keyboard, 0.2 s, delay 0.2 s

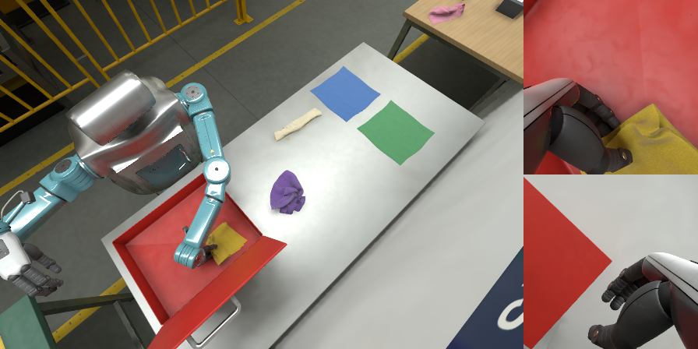R -502 591 1, 31 88 -36, 58 -47 -66, 33, tips 15 23 124, 21 70 125, 4 71 126. L -242 1009 98, 47 79 39, 60 -61 51, 27, tips 15 -25 125, 21 -69 125, 4 -66 124. Base. Camera 1039, -4 92 39, 100 4 0

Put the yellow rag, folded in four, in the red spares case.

R> x1 L> a2 r2 s1 z2 middle 0 -1 0
